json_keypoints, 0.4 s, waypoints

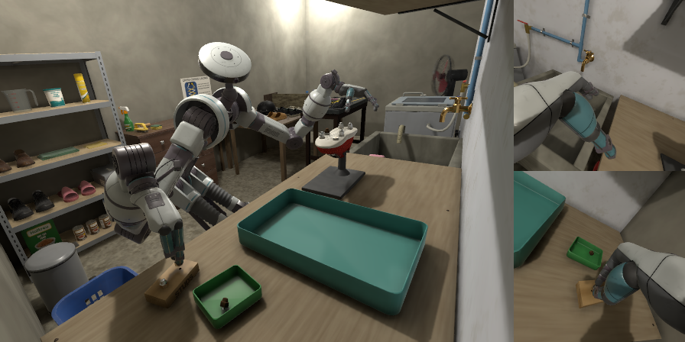R 300 -812 65, 6 -6 -100, 73 -68 8, 0, tips 21 43 153, 24 69 155, 9 55 79. L 796 208 222, 19 -71 -68, -97 -23 -3, 119, tips 21 13 152, 30 -130 154, 6 -130 154. Camera 648 -1240 467, -27 89 -37, 96 25 -8
{"right": {"points": [293.0, -804.8, 184.1, 293.1, -804.8, 63.7, 307.7, -818.3, 65.4], "thumb": [21.3, 43.5, 153.1], "index": [24.4, 69.2, 155.1], "middle": [8.9, 54.7, 79.0]}, "left": {"points": [773.4, 293.4, 303.2, 729.0, 192.1, 219.5, 864.0, 224.7, 223.8], "thumb": [21.4, 13.5, 151.9], "index": [29.9, -129.6, 153.6], "middle": [5.8, -130.1, 154.5]}}

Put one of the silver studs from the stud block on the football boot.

{"right": {"points": [320.9, -768.1, 236.5, 320.9, -767.9, 116.1, 335.5, -781.5, 117.8], "thumb": [22.4, 50.4, 151.3], "index": [25.4, 61.8, 152.8], "middle": [8.8, 54.3, 79.5]}, "left": {"points": [773.4, 293.5, 303.1, 729.0, 192.3, 219.4, 864.0, 224.8, 223.8]}}
